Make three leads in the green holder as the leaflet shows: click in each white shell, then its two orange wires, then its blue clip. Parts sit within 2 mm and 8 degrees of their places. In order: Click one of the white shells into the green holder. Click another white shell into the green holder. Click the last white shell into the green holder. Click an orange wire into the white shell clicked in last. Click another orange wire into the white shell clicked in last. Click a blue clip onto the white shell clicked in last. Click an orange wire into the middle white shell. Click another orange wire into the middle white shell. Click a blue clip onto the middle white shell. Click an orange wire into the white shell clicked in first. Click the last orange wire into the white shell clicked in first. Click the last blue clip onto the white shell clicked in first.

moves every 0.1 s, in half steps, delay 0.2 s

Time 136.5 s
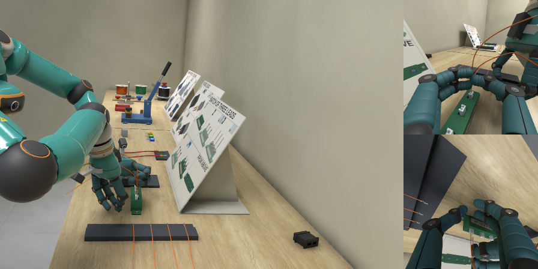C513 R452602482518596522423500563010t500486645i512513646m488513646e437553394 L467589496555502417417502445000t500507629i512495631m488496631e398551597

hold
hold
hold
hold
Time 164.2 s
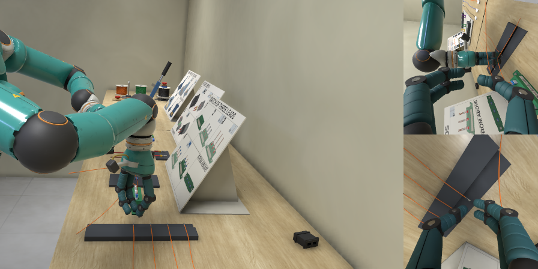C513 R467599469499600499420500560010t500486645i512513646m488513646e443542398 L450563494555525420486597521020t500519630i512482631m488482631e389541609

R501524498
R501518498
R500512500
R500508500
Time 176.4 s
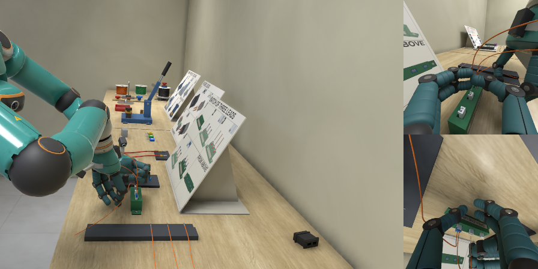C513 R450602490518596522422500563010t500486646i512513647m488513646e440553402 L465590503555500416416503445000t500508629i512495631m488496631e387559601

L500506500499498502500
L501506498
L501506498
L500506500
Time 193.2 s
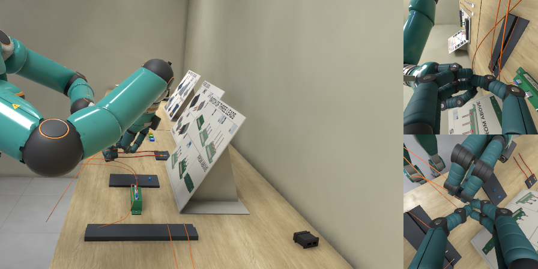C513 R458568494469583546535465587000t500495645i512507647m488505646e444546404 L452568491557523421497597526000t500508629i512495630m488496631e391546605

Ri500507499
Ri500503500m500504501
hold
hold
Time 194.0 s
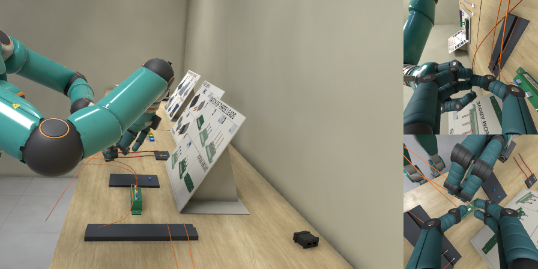C513 R458568494469583546535465587011t500485645i512514647m488513647e444545404 L452568491557523421497597526000t500508629i512495630m488496631e391546605

R520484462501484480500
R517496444501474470500 L500500500499500502500
R499524440499464463500 L503504503494498508500
R480550448497460459500 L508512509485494519500
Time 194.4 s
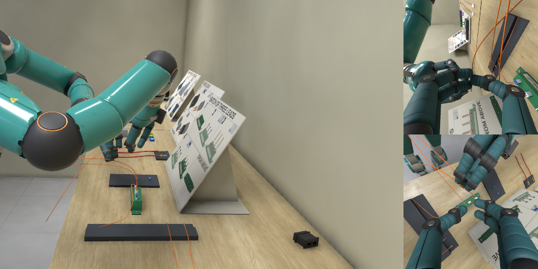C513 R462565488474586544523461589011t500485645i512514647m488513647e444542402 L452568491557523421497597526000t500508629i512495630m488496631e391546605

R463576463494458457500 L516522518469490534500
R453590475493458458500 L523528526455488549500
R458588492490458461500 L529534531449488557500
R468576510489456463500 L529534531448488558500
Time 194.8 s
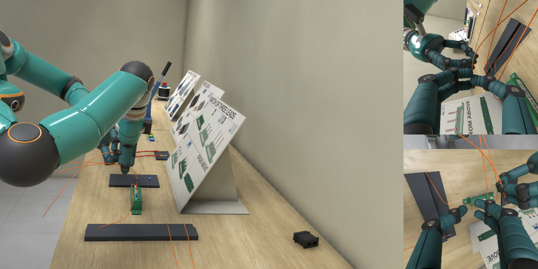C513 R459575478487591538489460591011t500485645i512514647m488513647e438545391 L454570493557521421482597513000t500508629i512495630m488496631e388549606

R480562530486456463500 L529536531448488561500
R489554545485456465500 L527536530447490562500
R494548549484458466500 L521536525447490562500
R493544546484460469500 L513536516447492562500
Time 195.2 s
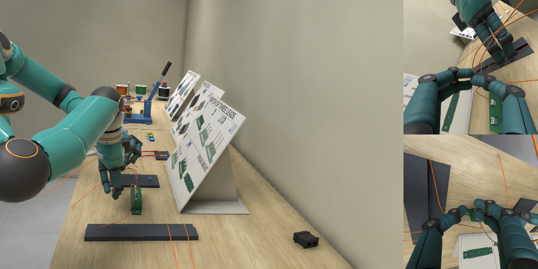C513 R452593481505596529446478581011t500485645i512514647m488513647e435551390 L461578500556514418438573470000t500508629i512495630m488496631e382556605

R495532535488470477500 L507536508449494559500
R496520520491482485500 L502534501455496556500e503514490
R498508509 L500526497466498542500e502512491
R499502502 L498516499479498526500e504506495
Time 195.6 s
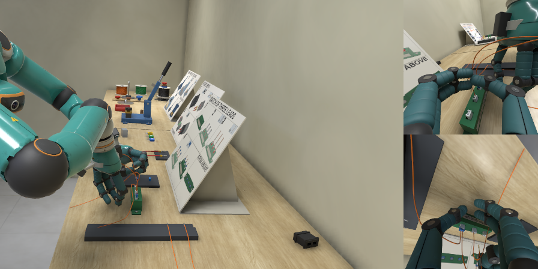C513 R451601490518596522424499565011t500485645i512514647m488514647e439554401 L463586504556507417418522447000t500508629i512495630m488496631e382558604

L502506501490498512500
hold
L500500500
hold
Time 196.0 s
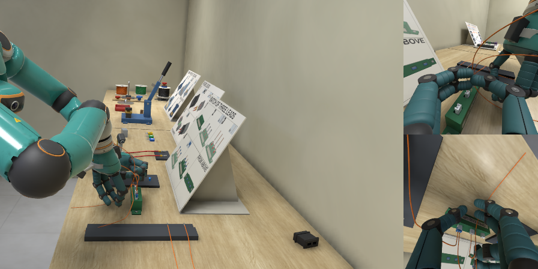C513 R451602490519596522423501564011t500485645i512514647m488514647e439554403 L463589504556505417417499444000t500508629i512495630m488496631e383560602

hold
hold
hold
L507500501500502497500
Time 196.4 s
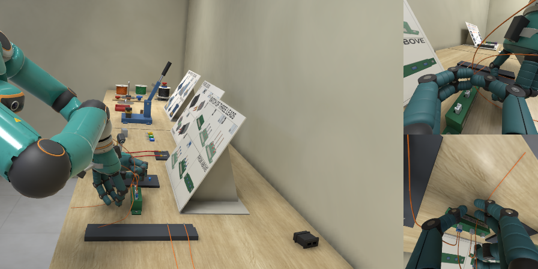C513 R451602490519596522423501564011t500485645i512514647m488514647e439554403 L463589504556505417417499444000t500508629i512495630m488496631e383560602

L512502502497502495500
L509504502498502493500
L504508501498500493500
hold
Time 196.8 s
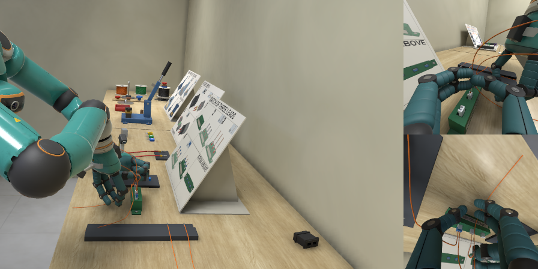C513 R451602490519596522423501564011t500485645i512514647m488514647e439554403 L465589504555503416416501445000t500508629i512495630m488496631e384559602

hold
hold
hold
hold
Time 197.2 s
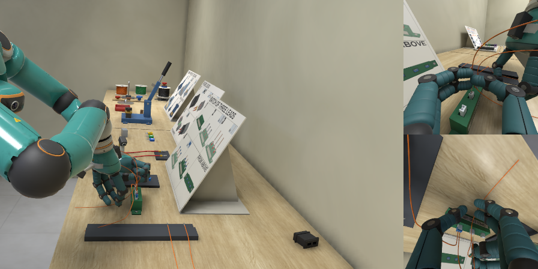C513 R451602490519596522423501564011t500485645i512514647m488514647e439554403 L465589504555500416416503445000t500508629i512495630m488496631e384560601

L500502500
L502504501
L502506501
L502506501
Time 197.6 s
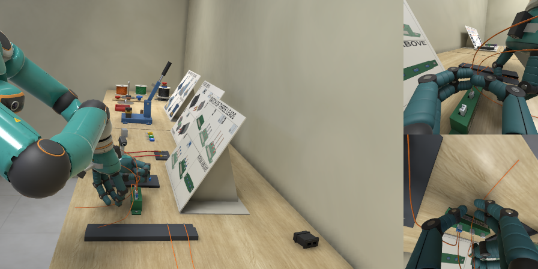C513 R451602490519596522423501564011t500485645i512514647m488514647e439554403 L465590504555500417417503445000t500508629i512495630m488496631e384561601

L500506500
L498506499
L498508499
L500508500
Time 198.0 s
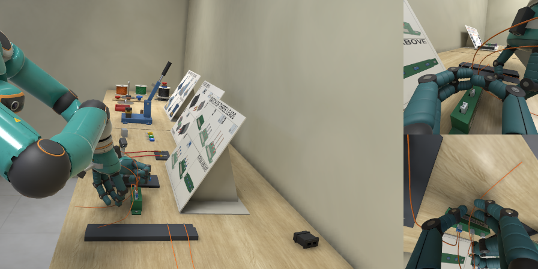C513 R451602490519596522423501564011t500485645i512514647m488514647e439554403 L466591504555500417417503445000t500508629i512495630m488496631e385561601

hold
hold
hold
hold
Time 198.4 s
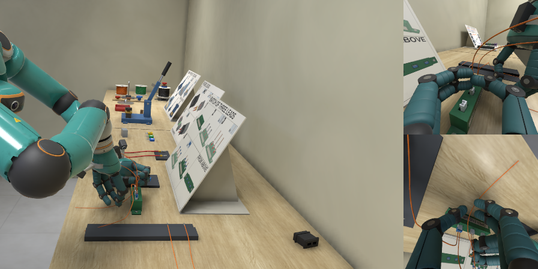C513 R451602490519596522423501564011t500485645i512514647m488514647e439554403 L465592504555500416417503445000t500508629i512495630m488496631e385561600

L500504500
L500510500
L500512500
L499514502
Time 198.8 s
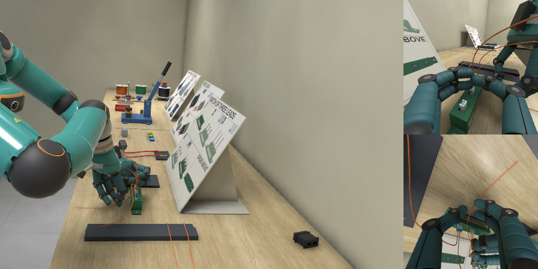C513 R451602490519596522423501564011t500485645i512514647m488514647e439554403 L465592504555500416417503445000t500508629i512495630m488496631e385562600

L499512502
hold
hold
hold
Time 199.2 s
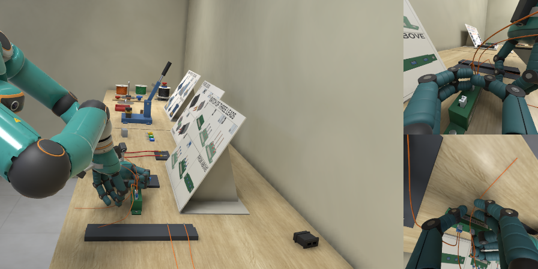C513 R451602490519596522423501564011t500485645i512514647m488514647e439554403 L465594504555500416417503445000t500508629i512495630m488496631e385562599

R499490494497498503500 Li500502499
R502480488495498503500 Lt500500499i500499499m500499499
R515468479492498507500 Lt500504500i500494500m500494500
R534462471490498510500 Lt500507500i500491500m500491500
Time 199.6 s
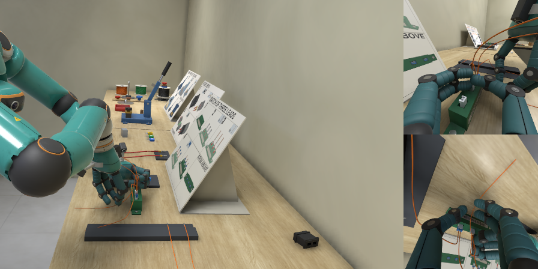C513 R451601490518596521423500564011t500485645i512514647m488514647e440554403 L465594504555500416417503445000t500508629i512495630m488496631e385562599

R566466463486498511500 L502500501506500502500t500507501m500491501
R590478462486498511500 L502498501512500504500
R597490463487498513500 L500494500522500508500t500502500m500497500
R590504465487498513500 L498492499532502511500
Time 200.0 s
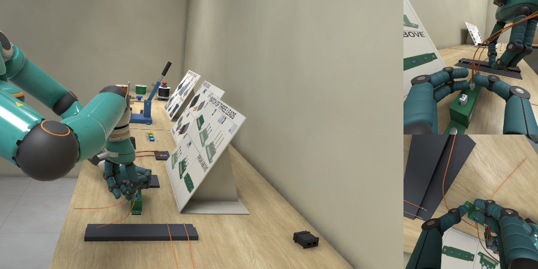C513 R458595483512598514422501562011t500485645i512514647m488514647e443546401 L465595504555502417417503445008t500513629i512488630m488489630e385562600

R584516470487498510500 L501490498538504513500
R577522472487498510500 L501492498541504516500
R559518478489498507500 L500492500543504517500
R538512485493498502500 L500492500543504517500
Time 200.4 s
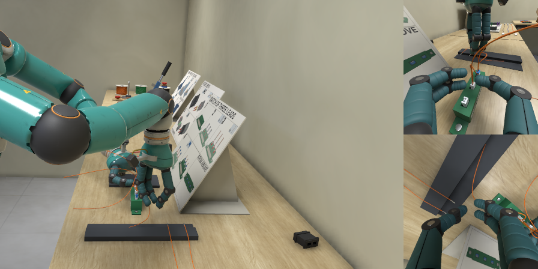C513 R480596475501600502421499561011t500485645i512514647m488514647e446540405 L465594504552528420415509448012t500515629i512486630m488486631e389552604

R518506491497500500500 L501492498543506517500
L501492498543506517500
L501492498543508517500
L500494497545508518500
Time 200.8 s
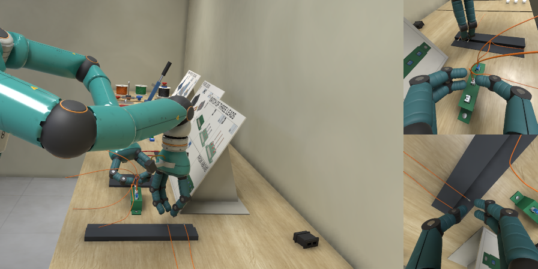C513 R487598472498600498420500560011t500485645i512514647m488514647e448539410 L465593504544558432412514454012t500515629i512486630m488486631e402531602

L503492500545508518500e561376413
L504492498542510518500e550392407
L505490497540510520500
R500502500 L501494496542510521500
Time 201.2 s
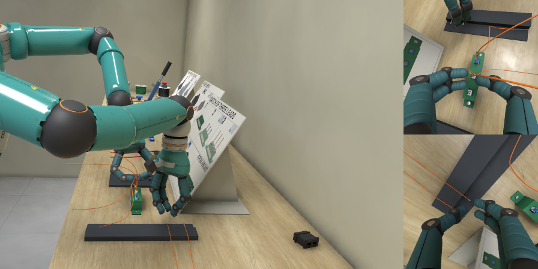C513 R487598473499600498420500560011t500485645i512514647m488514647e448539410 L465592504532582452408515464012t500515629i512486630m488486631e416506589

L501492496541510523500
L499494494539510521500
L499496494536510522500
L499496494533508519500
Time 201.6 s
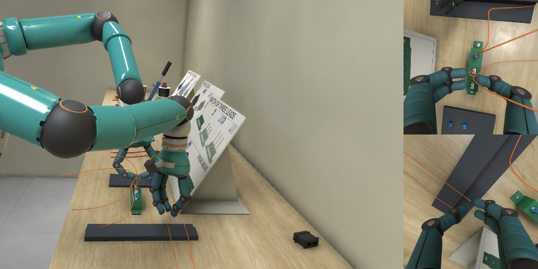C513 R487598473499600498420500560011t500485645i512514647m488514647e448539410 L465591504515596477403509475012t500515629i512486630m488486631e423494572

L500496497524506515500
L501498498515504510500
hold
hold
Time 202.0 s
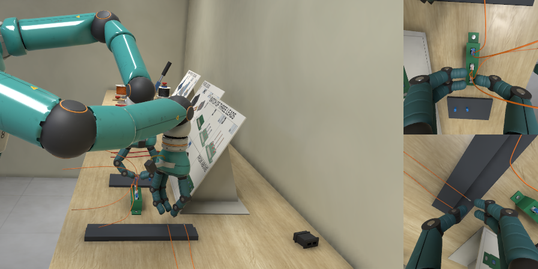C513 R487598472499600498420500560011t500485645i512514647m488514647e448539410 L465591504501600498402501482012t500515629i512486630m488486631e428494559

hold
hold
Lt500494500i500505500m500505500
hold
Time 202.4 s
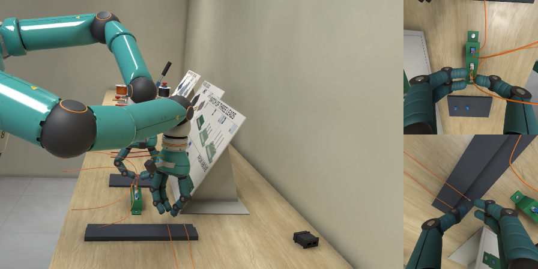C513 R487598473499600498420500560011t500485645i512514647m488514647e448539410 L465591504500600499402500483012t500515629i512486630m488486631e428495557

Lm500505500
Lt500496500i500505500m500505500
Li500505500m500505500
Lt500496500i500505500m500505500
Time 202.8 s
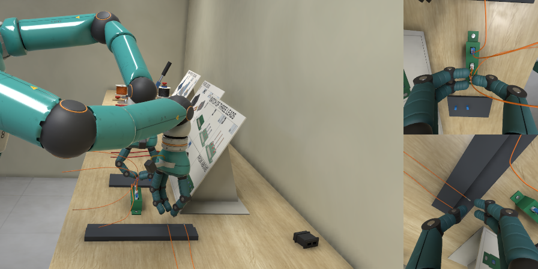C513 R487598473499600498420500560011t500485645i512514647m488514647e448539410 L465591504500600499402500483003t500510630i512490631m488490631e428495557

Lt500496500i500505500m500505500
Lt500496500i500505500m500505500
Lt500495500i500505500m500505500
Lt500495499
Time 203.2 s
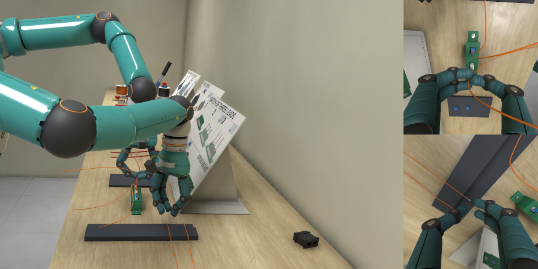C513 R487598473499600498420500560011t500485645i512514647m488514647e448539410 L465591504500600499402500483000t500507630i512495631m488495631e428495557

Lt500494496i500505497m500505497
Lt500489491i500509493m500510493
Lt500485488i500512491m500513491
hold
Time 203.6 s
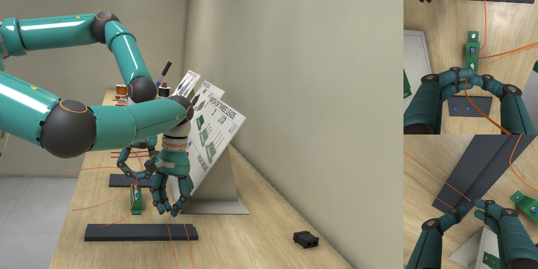C513 R487598473499600498420500560011t500485645i512514647m488514647e448539410 L465591504500600499402500483000t500505631i512498631m488498632e428495557

Li500510494
L501498498t500488491
L504498498
L506500499
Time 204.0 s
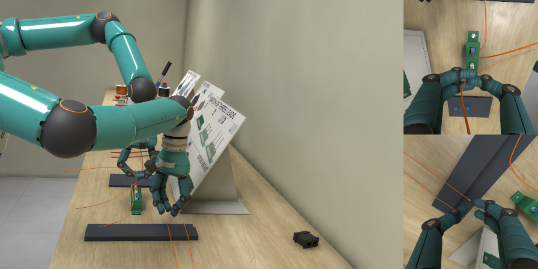C513 R487598473499600498420500560011t500485645i512514647m488514647e448539410 L465591504500600499402500483000t500502629i512500629m488500630e428495557

L506502499
L506504499501500498500
L506506499
L504510501
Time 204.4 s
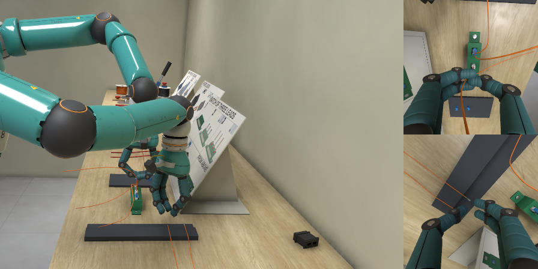C513 R487598473499600498420500560011t500485645i512514647m488514647e448539410 L466591504500600499402500483000t500503629i512501629m488500630e428496557

L502516501
L499518502
L499520502e502506494
L496524502
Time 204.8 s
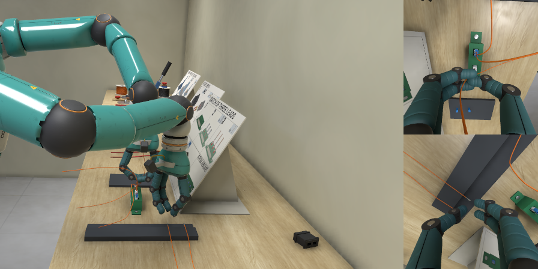C513 R487598473499600498420500560011t500485645i512514647m488514647e448539410 L466593504501600500402501483000t500502628i512501629m488500630e429497556

L495530503
L493534505t500490495
L493536505
L495536506t500492498m500508496
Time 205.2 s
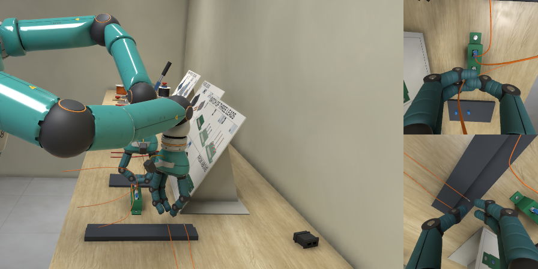C513 R487598472499600498420500560011t500485645i512514647m488514647e448539410 L466594503502600499402502483000t500500624i512503628m488501628e429497555

L495536506
Li500507496
hold
hold
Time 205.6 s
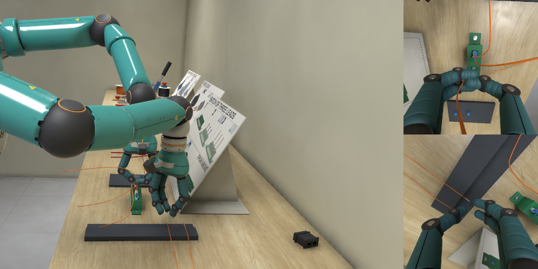C513 R487598472499600498420500560011t500485645i512514647m488514647e448539410 L466595503502600499402502482000t500499623i512503628m488502627e429497556

hold
L492536507
hold
L492536507
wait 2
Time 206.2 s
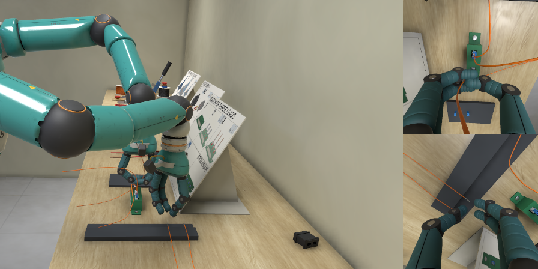C513 R487598472499600498420500560011t500485645i512514647m488514647e448539410 L465596503502600499402502482000t500499623i512502628m488502627e429498556

hold
hold
L496518505t500495498i500505496m500506497
L496512505t500504503i500496500m500497501
L499498502500506500500t500515506i500486502m500486503
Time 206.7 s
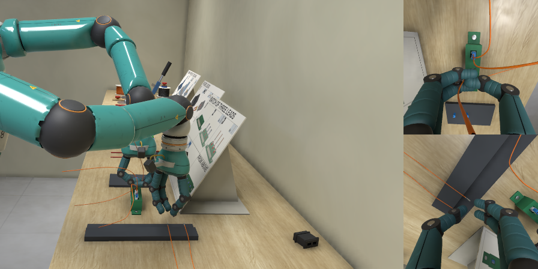C513 R487598472499600498420500560011t500485645i512514647m488514647e448539410 L465597503502600499402502482000t500498624i512502628m488501628e429498555

L500482500500514500500t500519506i500482502m500485503
L504462501500532500500t500521507i500482503m500484504
L505450504499550502500t500521507i500480503
L500452513499566504500t500512503i500493501e491482524
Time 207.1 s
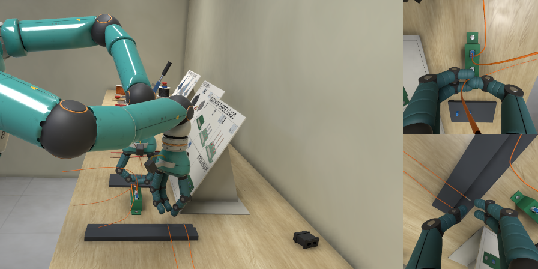C513 R487598473499600498420500560011t500485645i512514647m488514647e448539410 L465594503502600499401502490000t500509627i512492629m488492629e429497556

L497466526499576504500t500501500i500499500m500498500e489488532
L491494549497580503500t500496499e487504551
L485520573499580502500t500494499e482518570
L480536585497580503500e479524573
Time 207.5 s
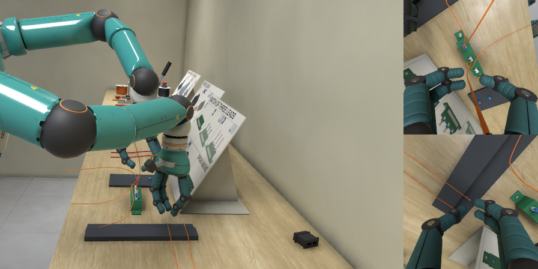C513 R487597472499600498420500560011t500485645i512514647m488514647e448539410 L465585507500600498408501540022t500522630i512482630m488484631e427493562

L479540586496580502500i500501500e476526571
L482538583496580502500e473526565
L484534577497578500500e473526558
L485534573497576500500e474524551
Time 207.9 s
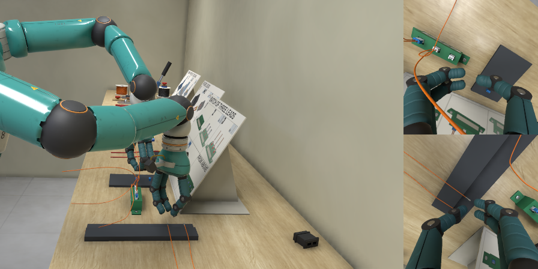C513 R487598473499600498420500560011t500485645i512514647m488514647e448539410 L461592525498600496447502585016t500517630i512484630m488484631e422498577

L484532564496570502500e475522544
L491520546497552500500e480514530
L493514528497530500500e489510517
L496510512499514502500
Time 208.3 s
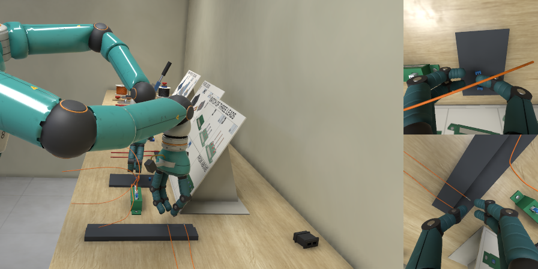C513 R487597473499600498420500560011t500485645i512514647m488514647e448539410 L458598540495600495497505600016t500517630i512484630m488484631e416503589

L500502503
hold
hold
L500510500
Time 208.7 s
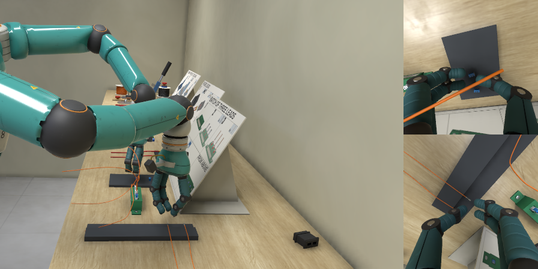C513 R487598473499600498420500560011t500485645i512514647m488514647e448539410 L457599543495600494507506600016t500517630i512484630m488484631e414504591

L500518500
L502524501500502500500
L502526501
L500522500
L500516500
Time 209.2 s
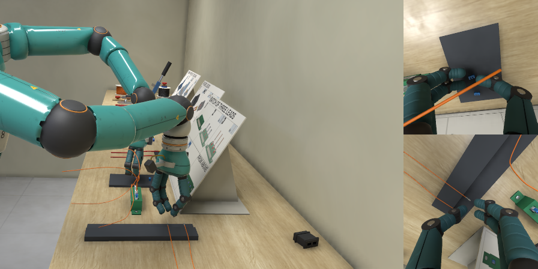C513 R487598473499600498420500560011t500485645i512514647m488514647e448539410 L457602543495600495507506600016t500517630i512484630m488484631e415506591

L500514500
L500512500
hold
hold
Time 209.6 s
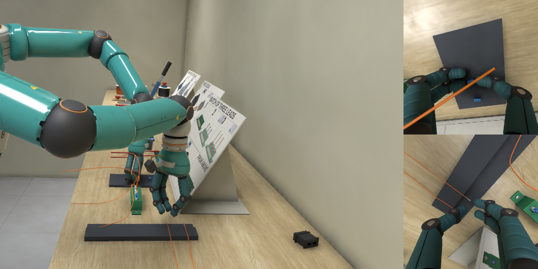C513 R487598473499600498420500560011t500485645i512514647m488514647e448539410 L457606543495600495508506600016t500517630i512484630m488484631e416509590

Lt500497500i500504500m500504500
Lm500505500
Lt500497501i500505500
L500502500t500497501i500505500m500504500
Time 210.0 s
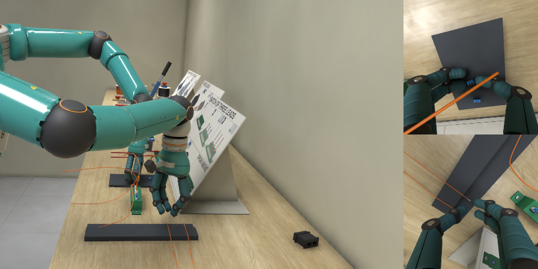C513 R487598473499600498420500560011t500485645i512514647m488514647e448539410 L457607543495600495508506600012t500515629i512485630m488486630e416509590

Lt500500501i500505500m500501500
Lt500503500i500505500m500499500
Lt500503500i500505500
Lt500500501i500499500m500500501
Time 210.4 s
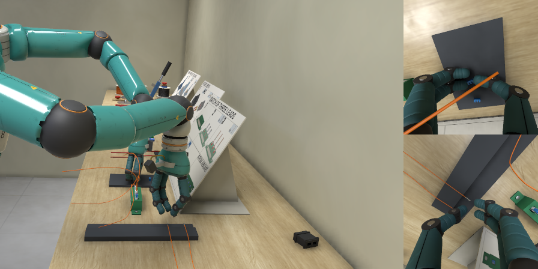C513 R487598473499600498420500560011t500485645i512514647m488514647e448539410 L457607543495600495508506600006t500513629i512491630m488488630e416509590

Lt500497500i500500499m500502500
Lt500495499i500501499m500504499
Lt500495498i500503498
hold
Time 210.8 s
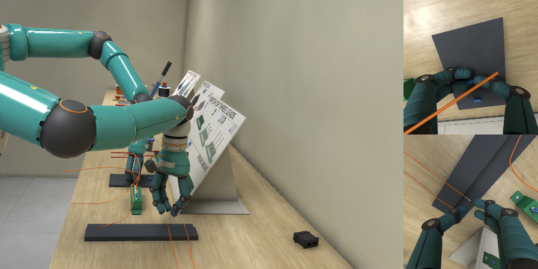C513 R487598473499600498420500560011t500485645i512514647m488514647e448539410 L457607543495600495508506600005t500513629i512493630m488488630e416509590

Li500502499m500505498
hold
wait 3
L500494500
L498484499
